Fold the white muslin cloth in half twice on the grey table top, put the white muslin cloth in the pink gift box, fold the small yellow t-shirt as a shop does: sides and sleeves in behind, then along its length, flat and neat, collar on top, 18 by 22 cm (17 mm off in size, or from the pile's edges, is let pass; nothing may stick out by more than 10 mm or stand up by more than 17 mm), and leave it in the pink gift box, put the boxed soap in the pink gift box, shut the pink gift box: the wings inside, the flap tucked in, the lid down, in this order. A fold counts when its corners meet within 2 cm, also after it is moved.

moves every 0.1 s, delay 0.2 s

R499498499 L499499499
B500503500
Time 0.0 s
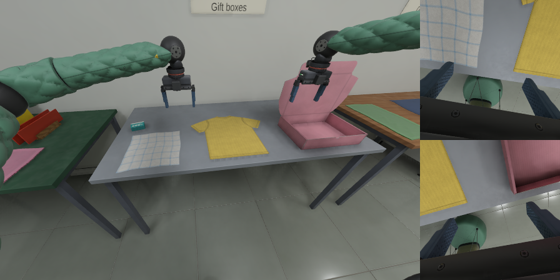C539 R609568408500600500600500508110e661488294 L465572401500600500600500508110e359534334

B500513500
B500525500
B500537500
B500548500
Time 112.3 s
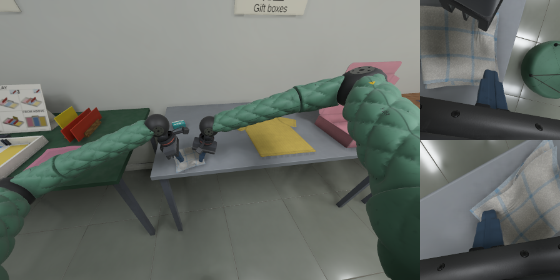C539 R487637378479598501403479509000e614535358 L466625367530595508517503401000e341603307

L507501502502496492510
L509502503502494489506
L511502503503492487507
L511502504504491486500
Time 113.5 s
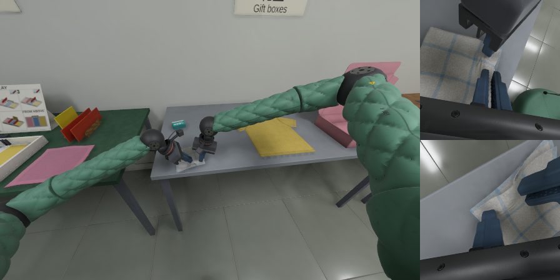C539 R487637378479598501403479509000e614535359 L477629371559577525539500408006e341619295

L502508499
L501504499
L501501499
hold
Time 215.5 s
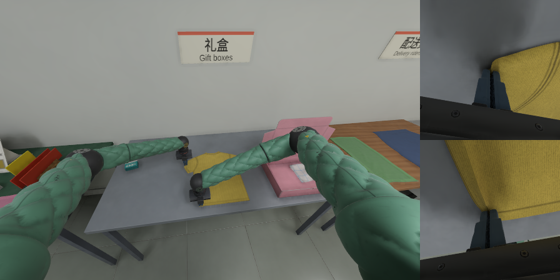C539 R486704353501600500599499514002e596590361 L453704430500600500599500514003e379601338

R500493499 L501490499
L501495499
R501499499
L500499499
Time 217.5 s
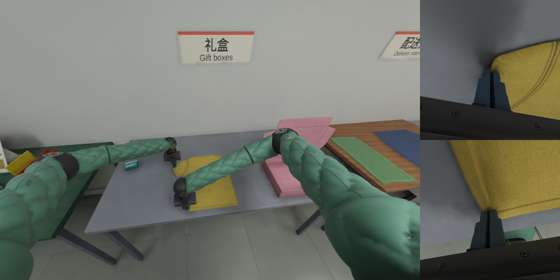C539 R465702344500600500599500514002e578594363 L432701421500600500599500514003e361596327

R480500491e477504501 L479499491
R479500491 L480499490
R479500490 L479499490
R482499491 L482500492
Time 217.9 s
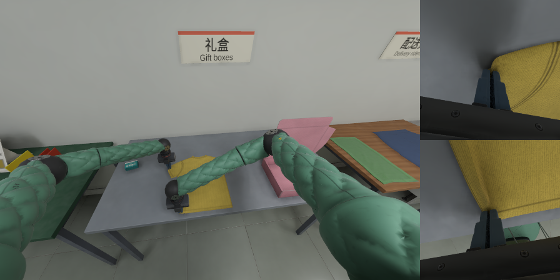C539 R457702341500600501599500514002e571595364 L424701418500600500599500514003e356596324

R487499494 L487499494
R493499496 L493499496
hold
hold
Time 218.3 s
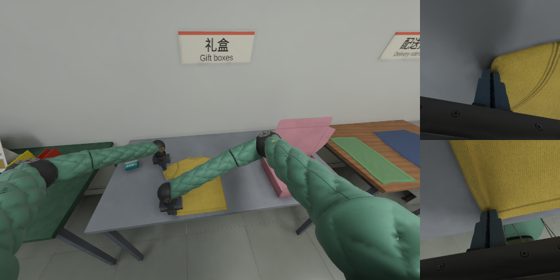C539 R450702338500600500599500514002e564598364 L417702416500600500599500514003e351596319

R501498499
hold
hold
R501496499 L503492499
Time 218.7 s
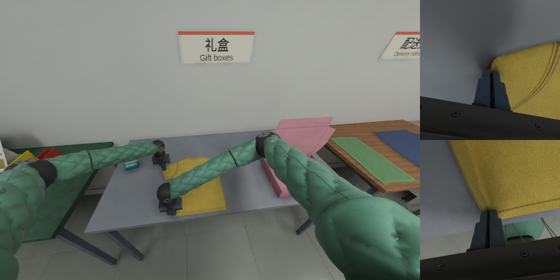C539 R450702338500600500599500514002e563598363 L417702416500600500599500514003e351596319

R502494499 L507486499e507497508
R504491499 L511480500e507494509
R506490499 L513477501e508494510
R506490500499500500500 L515476502
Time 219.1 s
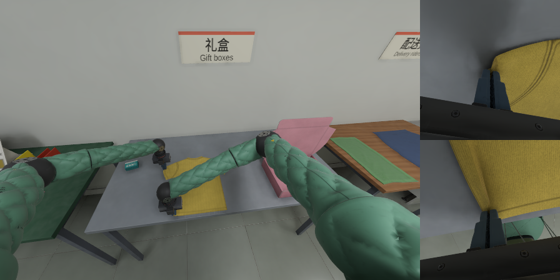C539 R450701338500600501599500514002e564598364 L419699416500600500599500514003e351594319

R506491500 L516477502
R506492499 L516478502
R506492499 L518478502
R507492500500500502500e508495501 L519480501499500502500
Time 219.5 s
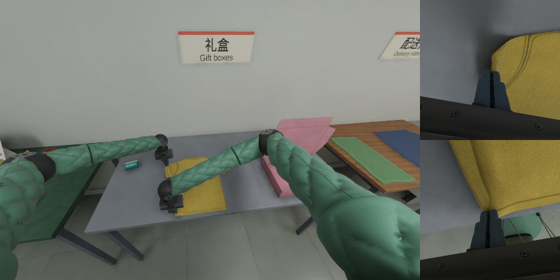C539 R452697338500600500599500514002e566596364 L424690417500600500599500514003e351590322

R507492500500500504500 L519481501499500504500
R508492500499500506500 L520481502500500505500
R509493500499500506500 L520481502500500505500
R509494500499500506500 L521483502499500505500e521493518
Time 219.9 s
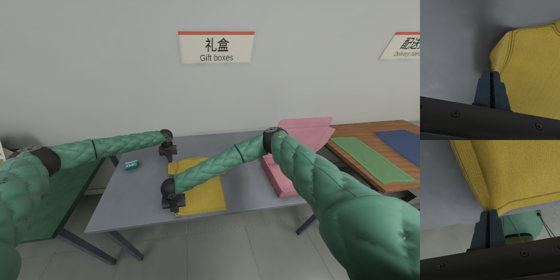C539 R455694338495600499599505514002e572593364 L433681418496600499599504515003e356587327

R508494500499500506500 L521484502499500505500
R508495500499500506500 L522487502499500505500
R509496500499500506500 L522491502499500505500
R509497499499500508500 L525494503499500506500
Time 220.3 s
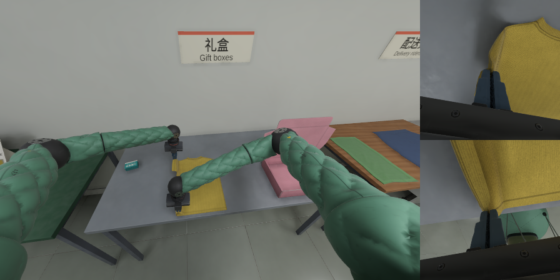C539 R457692339487599498598513514002e579594363 L440676419490599498598510514003e360583331

R509499500499500510500 L524498503499500508500
R510501500499500511500 L525501502499501509500
R509501500499500511500e527507490 L524504502499500510500
R507501500499500510500 L522508501499500509500
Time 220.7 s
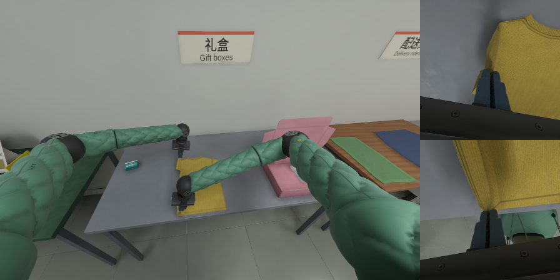C539 R461692339474596496595526514002e593597360 L450675421479598496597521514003e373583340

R506502500498500509500 L520510501499500508500
R505503499499500507500 L514509501500500506500e531506513
R503502499499500505500 L509507501500500504500
L504502500500500502500
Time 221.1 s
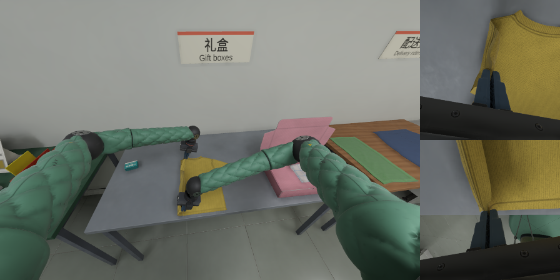C539 R463694340463593494592538513002e600599356 L457679422469595495594532513003e382584344

R500499499500500501500 L501500498
hold
hold
hold
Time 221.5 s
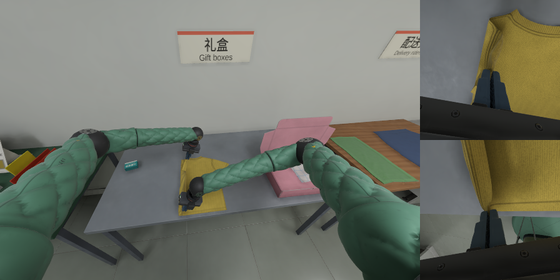C539 R464694340460591494590541513002e603600355 L459680422466594495593534514003e387584346

hold
R500500498 L500499499
R499500498 L499499499
L499499499
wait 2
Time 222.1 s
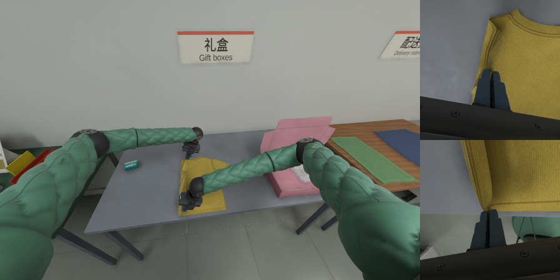C539 R464694340460591494590541513002e603601355 L459680422466594495593534514003e387584346

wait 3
R503497499500500502500 L504501499500500502500
R505496500500500504500 L508504500500500503500
R509496500499500506500 L513508500499500505500
R510496500499500508500 L514509501499500506500
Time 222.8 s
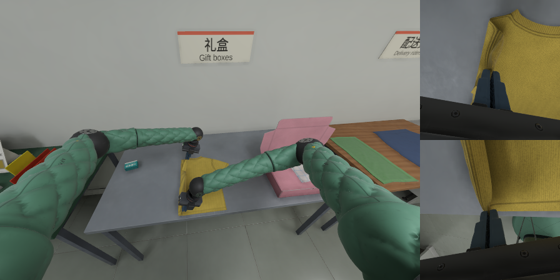C539 R464694340458591494590542513002e606601354 L460681422465593495592536514003e390585347

R511497500499500508500 L516511501499500507500
R511498500499500508500 L514510501500500507500
R509499500499500508500 L514510501500501506500
R509501500499500507500 L514511501500501506500
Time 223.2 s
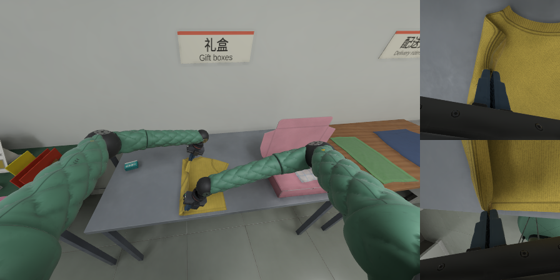C539 R468693340449586493585552512002e615602349 L465686423457590493589544513003e400588350

R508503500499500506500e512499494 L514511501499500505500
R508505500499500506500e510499495 L513512501499500505500
R508507500499500507500e510500494 L512512501500500505500
R508508500499500506500 L512512500500500505500
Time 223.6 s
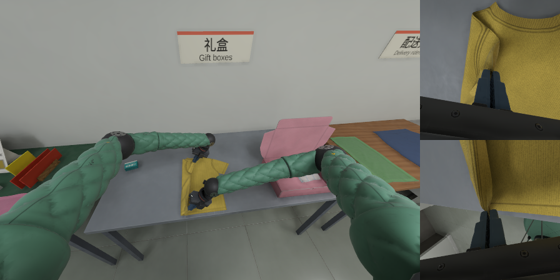C539 R472694341440580491579560511002e622603345 L471691424450586492585551512003e411592352

R506507499499500505500 L510508500500500504500
R503505498 L507505499500500503500
R501502498500500501500 L502502499
hold
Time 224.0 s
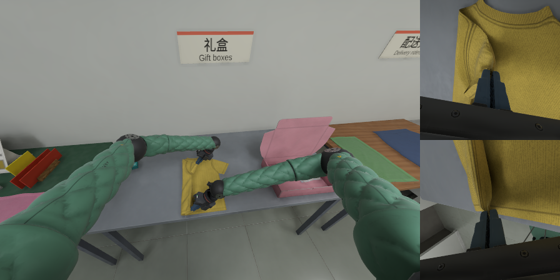C539 R475697341434575490574567510002e625604342 L475696424444582492581557512003e420595353

hold
hold
hold
hold
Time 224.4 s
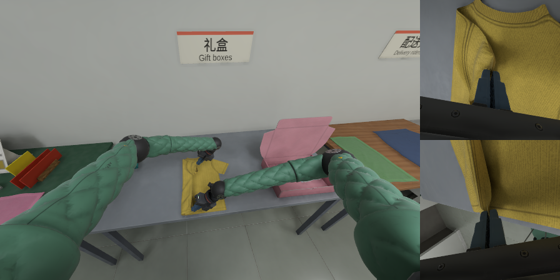C539 R475698342434574490574567510002e626605342 L476696424443582492581557512003e421596353

hold
R498499498
hold
L499498499
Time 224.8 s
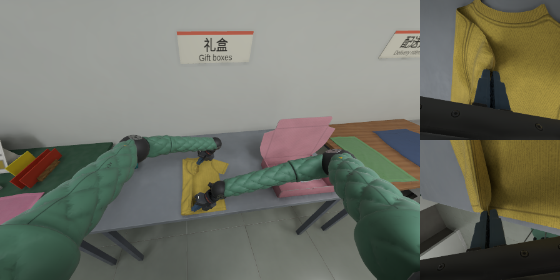C539 R475698342434574490574567510002e625605342 L476696424443582492581557512003e420596353

hold
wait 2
R500501498500500501500 L500502499500500501500
R500504498 L501506499
R501506498500500502500 L502508499499500502500
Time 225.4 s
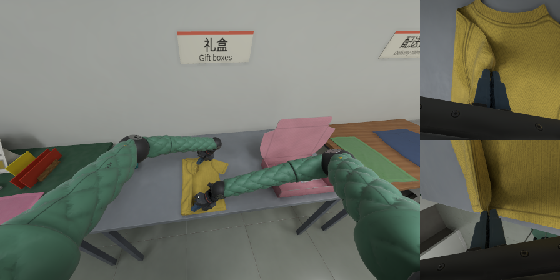C539 R475698342434574490574567510002e626605342 L476696425443582492581557512003e421596353

R501506498 L501507499e522508500
R501506498500500501500 L502507499500501502500
R500505498500500501500 L501506499
L501504499
